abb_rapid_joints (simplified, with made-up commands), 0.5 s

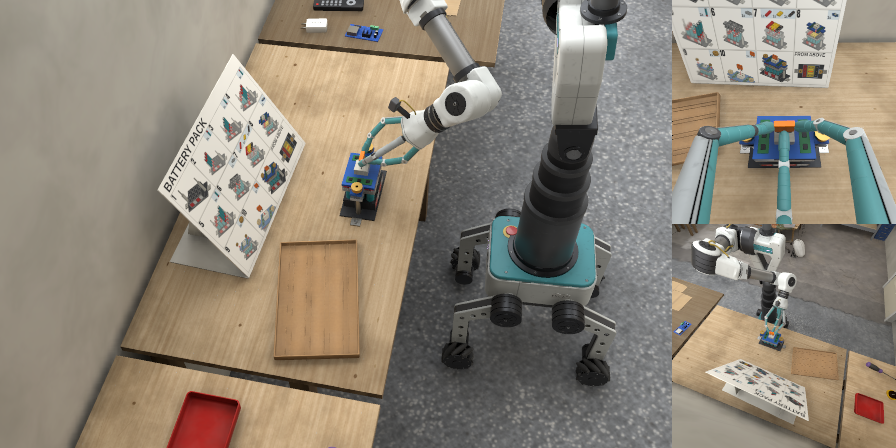R joints 112 -9 -108 125 62 -97 -100, 465 189 924, 70 -4 -72, -41 -84 -35, 17, tips 0 -21 199, 19 11 199, 0 0 197. Torso joints 277. Base. Camera 269 1323 2176, 15 -60 -79, -98 -17 -6
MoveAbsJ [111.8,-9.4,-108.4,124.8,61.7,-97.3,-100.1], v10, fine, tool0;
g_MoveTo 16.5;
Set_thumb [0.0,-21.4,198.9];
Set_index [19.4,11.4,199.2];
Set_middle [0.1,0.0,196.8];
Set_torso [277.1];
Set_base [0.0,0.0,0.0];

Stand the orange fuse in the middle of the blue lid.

MoveAbsJ [111.3,-9.5,-108.9,124.3,61.5,-96.9,-100.0], v20, fine, tool0;
g_MoveTo 1.9;
Set_thumb [0.0,-17.2,198.0];
Set_index [15.1,6.4,197.5];
Set_middle [0.0,0.1,196.8];
Set_base [0.1,-0.1,0.0];
